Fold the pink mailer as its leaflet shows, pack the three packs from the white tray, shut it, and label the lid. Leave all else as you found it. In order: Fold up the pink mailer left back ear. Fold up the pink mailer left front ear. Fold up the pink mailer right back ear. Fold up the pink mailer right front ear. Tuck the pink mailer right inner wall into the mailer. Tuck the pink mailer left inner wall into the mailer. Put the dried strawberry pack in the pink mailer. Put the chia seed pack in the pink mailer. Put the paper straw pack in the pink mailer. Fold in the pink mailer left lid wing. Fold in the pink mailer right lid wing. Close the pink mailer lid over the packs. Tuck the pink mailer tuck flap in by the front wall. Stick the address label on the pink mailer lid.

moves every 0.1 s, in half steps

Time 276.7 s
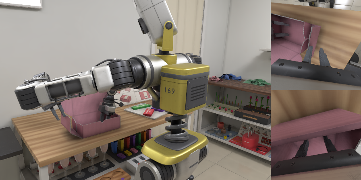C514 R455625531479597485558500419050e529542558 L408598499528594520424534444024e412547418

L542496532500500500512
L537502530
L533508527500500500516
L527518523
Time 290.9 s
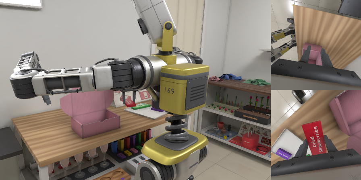C514 R490598558500600500405500470052e558522569 L395576489521597515441500581034e410536415

R417498438500474500500e409498480
R414498437498480501500e406498473
R413498439498484501500
R414502441501486502500
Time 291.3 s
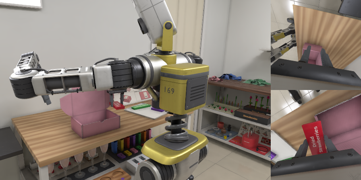C514 R472598544501600500411500455052e538523564 L395576489521597515441500581034e410536415

R412504442501488502500
R410504443501490502500
R410504443500490500500e417512438
R413504444500488500500
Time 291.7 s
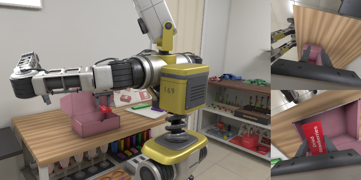C514 R453599532501600500415500447052e520526552 L395576489521597515441500581034e410536415

R416504447501488502500
R433504457501492502500
R455502471501494502500
R477500486
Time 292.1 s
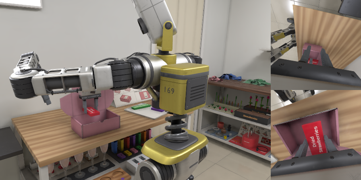C514 R439600522500600500419500442052e507530539 L395576489521597515441500581034e410536415

R489500496
hold
hold
hold
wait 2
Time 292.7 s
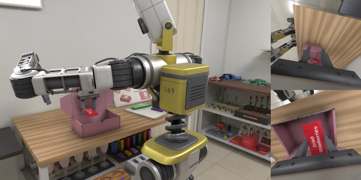C514 R437600522500600500419500441052e506530538 L395576489521597515441500581034e410536415

R503500501
hold
hold
hold
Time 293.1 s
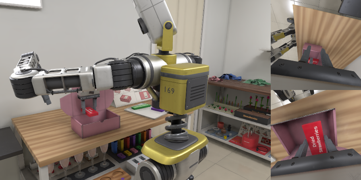C514 R438600522500600500419500441052e507530538 L395576489521597515441500581034e410536415

R500520500
R501546497
R501570497
R500580500e490540482
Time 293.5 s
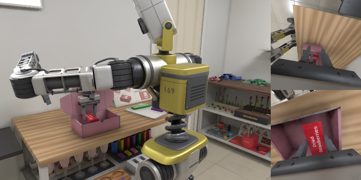C514 R438611521500600500419500442052e506536537 L395576489521597515441500581034e410536415

R500580500
R500570500
R500548500
R500526500
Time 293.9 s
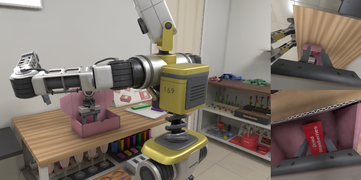C514 R438623521500600500419500441052e505544533 L395576489521597515441500581034e410536415

R500510500
R500504500500500500513
hold
R500500500
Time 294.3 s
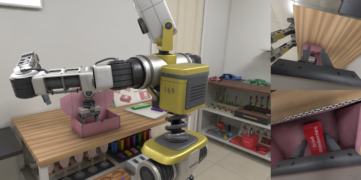C514 R438624521500600500419500441065e505545532 L395576489521597515441500581034e410536415

hold
hold
R500496500
R500486500
R503456501
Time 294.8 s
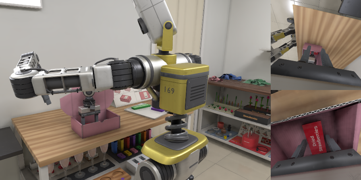C514 R438622521500600500419500441065e505544533 L395576489521597515441500581034e410536415

R504426500
R512404503e516438537
R525400509e523428543
R552420525
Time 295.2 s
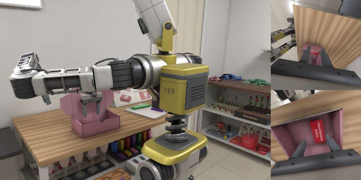C514 R442602523499600501419500441065e509532541 L395576489521596515441500581034e410536415

R577450543
R593478554
R596494557e587480569
R598502556e589480560
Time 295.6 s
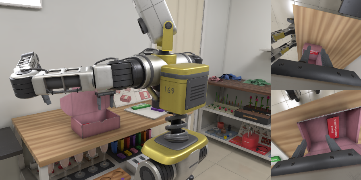C514 R459597533499600500419500441065e525524556 L395576489521596515441500581034e410536415

R599504558
R598504560499498498500
R595504564
R590506568499494498500
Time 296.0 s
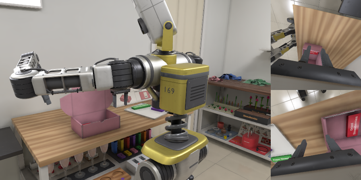C514 R482598547499600500420500440065e546522567 L395576489521596515441500581034e410536415

R585506572499490498500e594494521
R584508575499490498500
R583506576500490500500
R584508575502490499500
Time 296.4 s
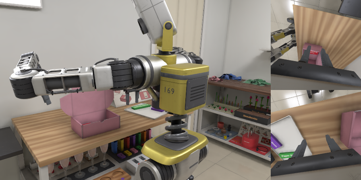C514 R500600564499600500425499434065e566523570 L395576489521596515441500581034e410536415

R583508576502490499500
R583508576499490498500e579506492
R583508577499490498500e573504488
R583508577500490500500e564502486
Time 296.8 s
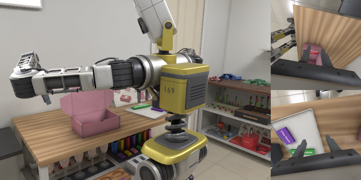C514 R518601580500600500430500429065e584524569 L395576489521597515441500581034e410536415

R583508576502490499500e560506483
R581506576502490499500e554510483
R583510576500488500500e548514484
R579522573500488500500e534512488
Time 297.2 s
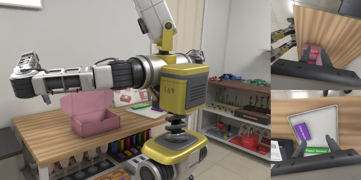C514 R536603596499600499436499423065e596526565 L395576489521597515441500581034e410536415

R574538566502490499500e522512491
R552540545502492499500
R531536526500494500500
R514522512500496500500
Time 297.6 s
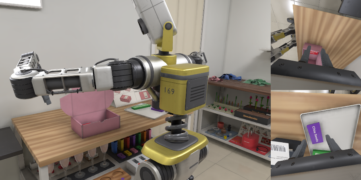C514 R546611605500600499440499420065e599529564 L395576489521597515441500581034e410536415

R505512502
hold
R500500500
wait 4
R497500499
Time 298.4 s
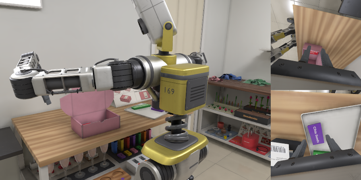C514 R546612605500600500440500420065e599529564 L395576489521597515441500581034e410536415

hold
hold
hold
R499524498
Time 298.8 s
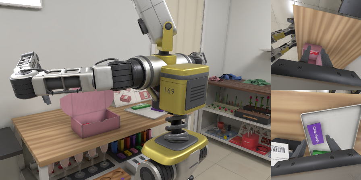C514 R546612605500600500440500420065e598529564 L395576489521597515441500581034e410536415

R498546496
R499546498
R500530500502500499496
R500520500
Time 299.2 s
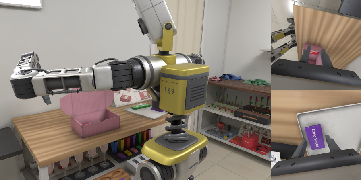C514 R545621605500600500440500420061e596532565 L395576489521597515441500581034e410536415

R500516500500500500500
R500510500500500500496
hold
R502500499500500500496
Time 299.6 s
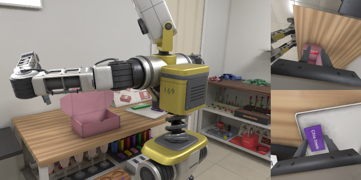C514 R545623605500600500440500420053e595533566 L395576489521597515441500581034e410536415

hold
R500498500500500500496
hold
R500496500500500500496
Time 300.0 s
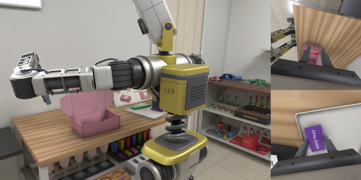C514 R545622605500600500440500420051e595533565 L395576489521597515441500581034e410536415

R500488500
R497462499500502500500
R491436495500504500500
R478416483500506500500
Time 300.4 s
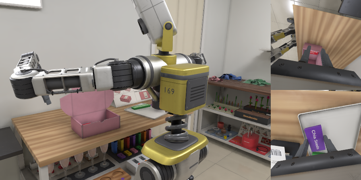C514 R544613604500600500439500421051e598531565 L395576489521597515441500581034e410536415

R464412472500508500500e506472498
R445432454500510500500e490470502
R428460439498508501500e472482512
R419480433497508499500e459490516
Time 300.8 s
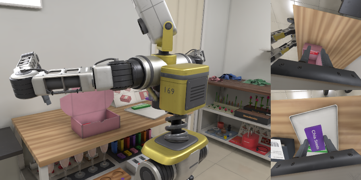C514 R531600593500600500434500425051e596526565 L395576489521597515441500581034e410536415

R415490430498508501500e447488518
R415494430500508500500e440488517
R415492428500506500500
R417494429500506500500
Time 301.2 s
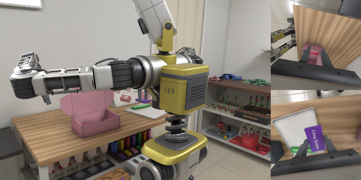C514 R513598578501600500430501429051e584523569 L395576489521597515441500581034e410536415

R415494430498508501500
R415494430498508501500
R415494428500508500500e411490501
R415494428501508502500e409490496
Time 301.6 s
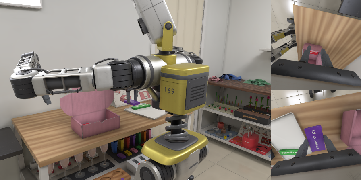C514 R497597564501600500426501432051e566522570 L395576490521597515441500581034e410536415

R415494430501506502500e411494490
R416494432498506501500e410498484
R413498435498508501500e407500477
R410500437500508500500
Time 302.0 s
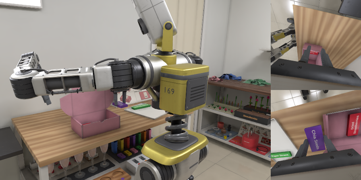C514 R477597548500600500422500437051e546521567 L395576489521597515441500581034e410536415

R409502439501506502500
R407506442501506502500
R409506446501506502500
R429506457500504500500
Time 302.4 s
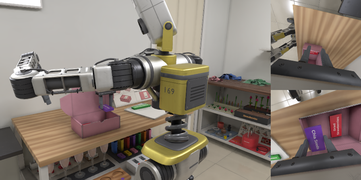C514 R457598535500600500420500441051e526524557 L395576489521597515441500581034e410536415

R453502472e458504468
R477502486
R489500496
R497500499
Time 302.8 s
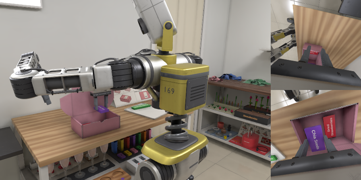C514 R453598533500600500419500441051e520525552 L395576489521597515441500581034e410536415

hold
hold
hold
R501500502500502500500
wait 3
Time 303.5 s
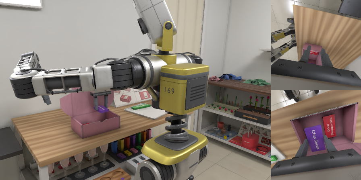C514 R453598533500600500419500442051e520525552 L395576489521597515441500581034e410536415

R502522499
R502546499
R500568500
R500578500
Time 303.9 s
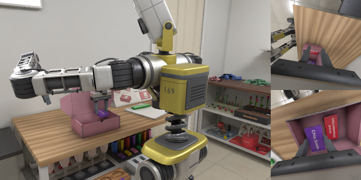C514 R453607533500600500419500442051e519530552 L395576489521597515441500581034e410536415

R502580499e492544491
R500572500e490534487
R500548500e494528492
R500526500e498516494
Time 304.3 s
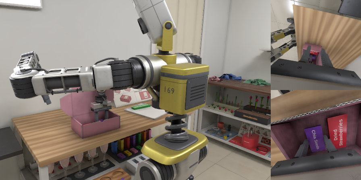C514 R453621532501600500419500441051e517538550 L395576489521597515441500581034e410536415

R500512500
R500504500500500500513
R500500500
hold
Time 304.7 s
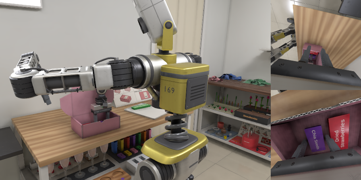C514 R453623532501600500419500442064e517539549 L395576489521597515441500581034e410536415

hold
hold
R500496500
R500486500
R502456499
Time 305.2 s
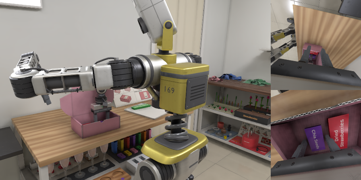C514 R453622532500600500419500441064e517539549 L395576489521597515441500581034e410536415

R506426499
R518406505e524440526
R532404513e537432530
R559426527500500500500
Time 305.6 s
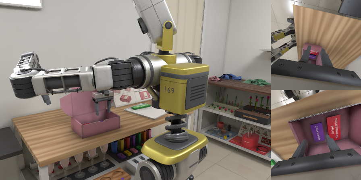C514 R456603534500600500419500442064e522527555 L395576489521597515441500581034e410536415

R584458538
R595484553
R591498561499498498496
R574504562499484498500e581492531
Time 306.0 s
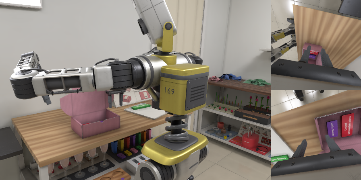C514 R475598544500600500419500441062e541522565 L395576490521596515441500581034e410536415

R557504561500470500500
R543504564500462500496
R536506569499462498500
R533508573499462498500
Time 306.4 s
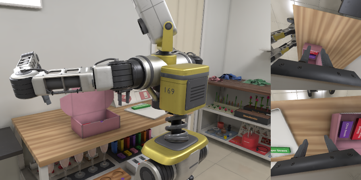C514 R485599558500600500436500423056e554523569 L395576489521597515441500581034e410536415

R533506571502460499500
R533506571502460499500
R531506572500460500500e532504504
R531506572500460500497e525500502
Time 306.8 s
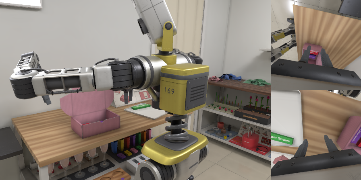C514 R492600573500600500461500408056e561525570 L395576489521597515441500581034e410536415

R533504573500462500500
R533506573502462499500
R533506571502460499500
R531506572500460500500
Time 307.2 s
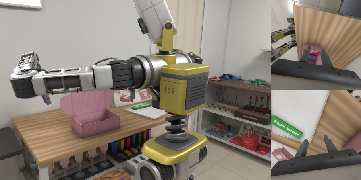C514 R498601587500600500485500401053e566526570 L395576489521597515441500581034e410536415

R531506572500460500500
R533506573501460502500
R533506573503460501500
R535512570502460499500
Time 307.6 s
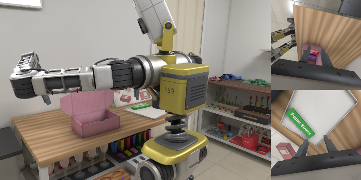C514 R506603605500600500518500402053e567529571 L395576489521597515441500581034e410536415

R533520566502460499500e487510501
R533528556500460500500
R527532543500462500500
R522534525502470499500
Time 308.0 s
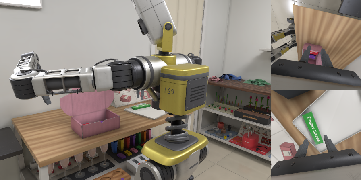C514 R513608617500600499545499411053e565533570 L395576489521597515441500581034e410536415

R514528513502480499500
R507514506500490500500
R502506504500496500500
hold
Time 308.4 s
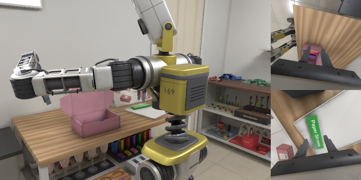C514 R515612619500600500554500416053e564536570 L395576489521597515441500581034e410536415

hold
hold
R500524500500498500500
R503546501
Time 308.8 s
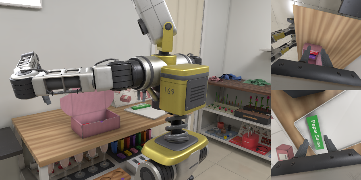C514 R515614619500600500554500416053e563537570 L395576489521597515441500581034e410536415

R503550501
R501540502501500502496
R500528500
R500518500500500500496
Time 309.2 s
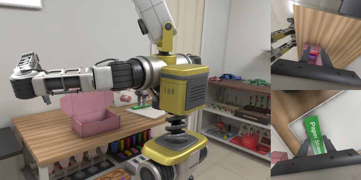C514 R515623619500600500555500416049e561542569 L395576489521597515441500581034e410536415

R500510500
R500504500500500500496
R500500500
R500498500500500500496
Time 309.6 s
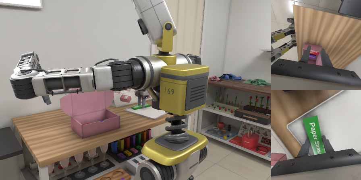C514 R515624619500600500555500416042e561543569 L395576489521597515441500581034e410536415

hold
R500498500500500500496
R500496500
R500488500
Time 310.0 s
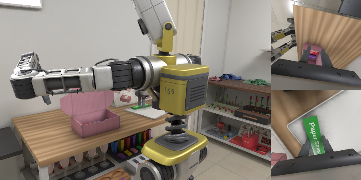C514 R515624619500600500555500416039e561543569 L395576489521597515441500581034e410536415

R497464499
R493438494
R489416485e523450508
R484410472500498500500e526440504
